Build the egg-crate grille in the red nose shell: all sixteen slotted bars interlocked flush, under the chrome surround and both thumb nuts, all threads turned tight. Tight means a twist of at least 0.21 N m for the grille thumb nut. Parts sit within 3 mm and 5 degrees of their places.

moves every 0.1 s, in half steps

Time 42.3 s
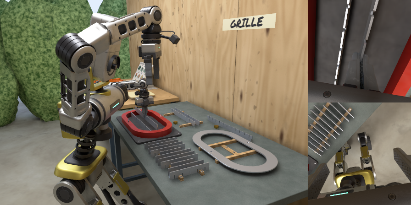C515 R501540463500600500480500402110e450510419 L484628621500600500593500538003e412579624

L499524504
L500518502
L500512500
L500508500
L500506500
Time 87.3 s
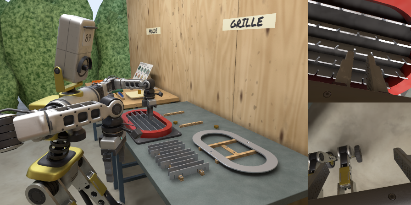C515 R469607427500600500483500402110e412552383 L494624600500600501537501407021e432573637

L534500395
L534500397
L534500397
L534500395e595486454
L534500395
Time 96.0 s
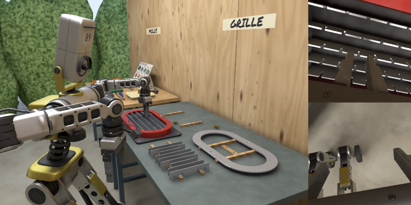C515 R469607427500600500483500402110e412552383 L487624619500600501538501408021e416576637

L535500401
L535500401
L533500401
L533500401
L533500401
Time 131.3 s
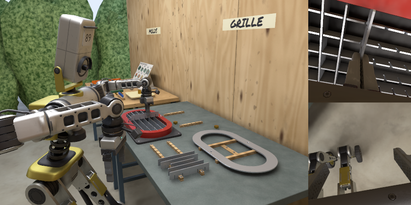C515 R469607427500600500483500402110e412553382 L488626623500600500538500407002e418578637

hold
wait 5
L500500498
hold
hold
hold
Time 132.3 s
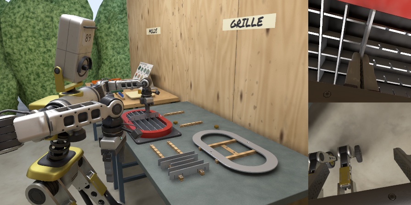C515 R469607427500600500483500402110e412553382 L488626623500600500538500407002e418578637

L500504500
L498512502
L498518502
L500520500
L500520500
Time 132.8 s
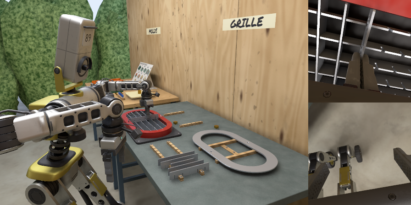C515 R469607427500600500483500402110e412553382 L488630623500600500538500407002e417578637

L500520500
L500520500
L500520500
L500518500
L500514500
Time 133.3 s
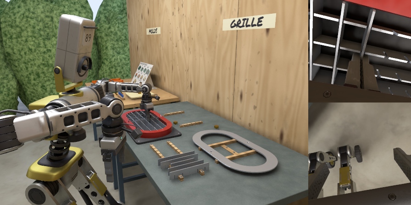C515 R469607427500600500483500402110e412553382 L488635623500600500538500407002e417577637

L500508500
hold
hold
L500502500500500500519
hold
hold
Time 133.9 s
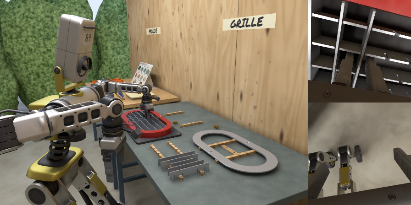C515 R469607427500600500483500402110e412553382 L488636623500600500538500407021e417577637

hold
L500488500
L500472500
L506458485
L514448458
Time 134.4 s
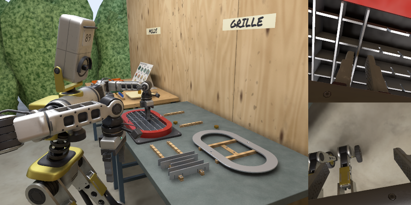C515 R469607427500600500483500402110e412553382 L489629621500600500538500407021e418577637

L524456432
L530474413
L533490401
L534498397
L534500395
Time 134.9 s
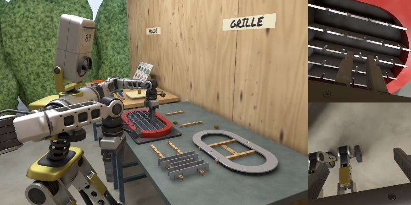C515 R469607427500600500483500402110e412553382 L497624595500600501538500407021e435573637

L534500397
L536500397
L536500397e594480458
L534500397e591478451
L534500397e587478444
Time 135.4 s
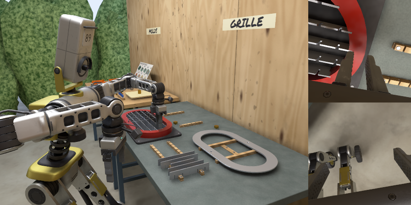C515 R469607427500600500483500402110e412553382 L507624567500600501538501407021e461568626

L533500399e585482433
L536498397e580490428
L534500397e573494424
L534502397e566494419
L534500397e559492413
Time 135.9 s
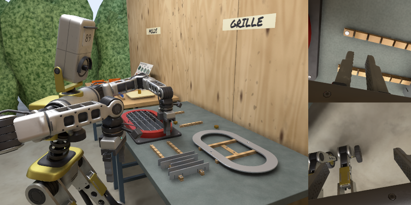C515 R469607427500600500483500402110e412553382 L516624539500600500538501407021e483565606

L534500397
L535500399
L535500399
L533504401
L531512409
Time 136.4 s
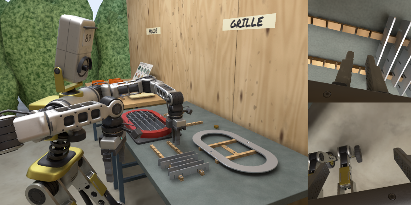C515 R469607427500600500483500402110e412553382 L525625511500600501538501407021e495565579

L524520430
L516526458
L508522481
L503510495
L502502500
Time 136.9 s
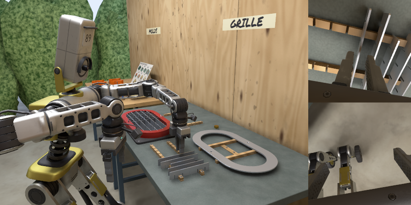C515 R469607427500600500483500402110e412553382 L528630503500600500538500407021e497568567

hold
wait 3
L500500502
hold
hold
hold
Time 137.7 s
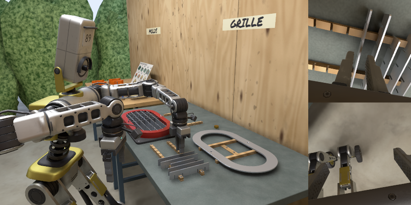C515 R469607427500600500483500402110e412553382 L528630503500600500538500407021e497568568

L500518500
L500534500
L500538500
L500530500
L498520500
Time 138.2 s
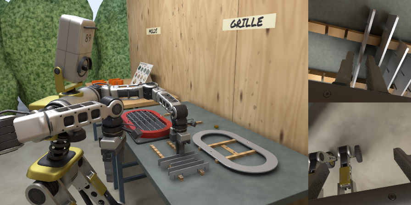C515 R469607427500600500483500402110e412553382 L528637503500600500538500407021e497572567

hold
L500500500
L502498500500500500479
hold
L500500500
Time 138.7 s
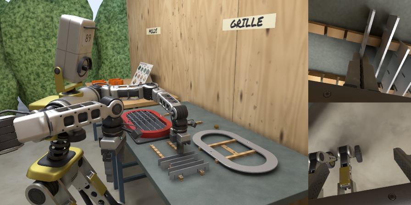C515 R469607427500600500483500402110e412553382 L528638503500600500538500407002e497572567

hold
L500498500
L500482500
L500462502
L496440507
L494428519
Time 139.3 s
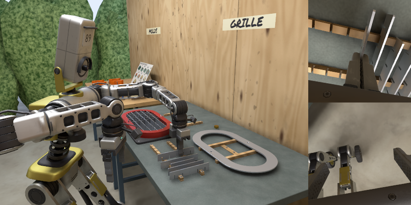C515 R469607427500600500483500402110e412553382 L528630504500600500538500407002e496569569

L484438550
L473462580
L468482595
L467492599e467490599
L467498601
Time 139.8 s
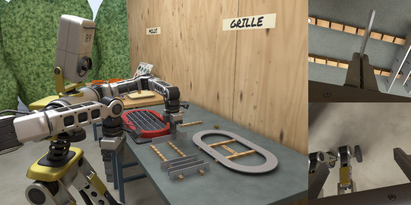C515 R469607427500600500483500402110e412553382 L521620524501600500538500407002e491563590

L466500603
L466502603
L467502601
L467500601
L467500601
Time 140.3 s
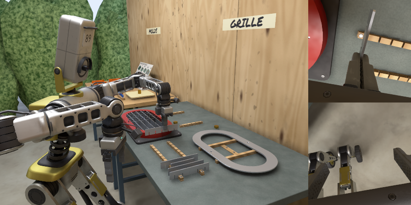C515 R469607427500600500483500402110e412553382 L512620552500600500538500407002e476565615

L467500601
L467500601
L467500601
L467500601
L467500599
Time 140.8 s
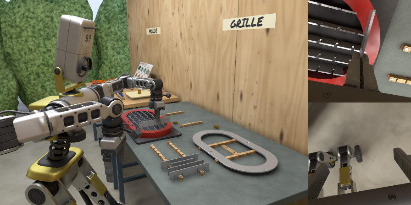C515 R469607427500600500483500402110e412553382 L503620580500600500538500407002e452570631

L467500599
L467502601
L467504599
L470510594
L473518582e437518504
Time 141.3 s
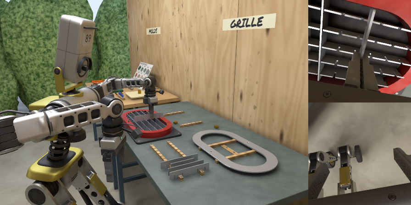C515 R469607427500600500483500402110e412553382 L494621607500600500538500407002e429575637

L481524555e463516500
L492524527
L498514510
hold
L500500500
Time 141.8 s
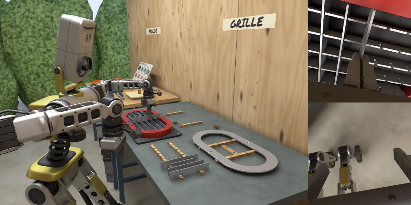C515 R469607427500600500483500402110e412553382 L491626615500600500538500407002e423577638

hold
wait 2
L502506500
L502512500
L500518500
L500520500
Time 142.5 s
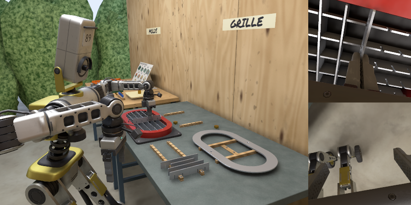C515 R469607427500600500483500402110e412553382 L491629615500600500538500407002e423577638

L500522500
L500520500
L500520500
L500520500
L500518500
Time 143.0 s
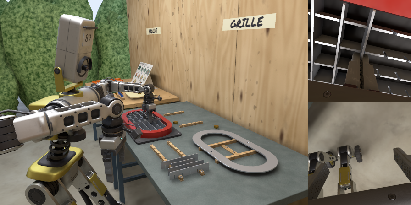C515 R469607427500600500483500402110e412553382 L491635615500600500538500407002e423576638

L500512500
L500506500
hold
L500502500
hold
L500502500500500500519
hold
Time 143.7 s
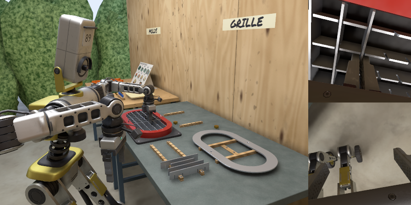C515 R469607427500600500483500402110e412553382 L491636615500600500538500407019e423576638

hold
hold
L500496500
L500482500
L501464496
L508452473
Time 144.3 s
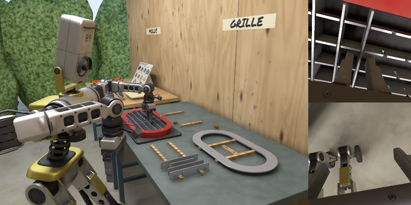C515 R469607427500600500483500402110e412553382 L491632615500600500538500407021e423576638

L518450447
L528464422
L532482405
L533494399
L534500397
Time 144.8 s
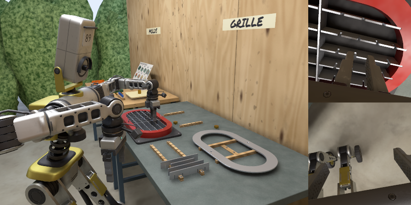C515 R469607427500600500483500402110e412553382 L499624593500600501538501407021e441573635

L534500397
L533500399e589478461
L533500399e589476453
L536500397e586478446
L534500397
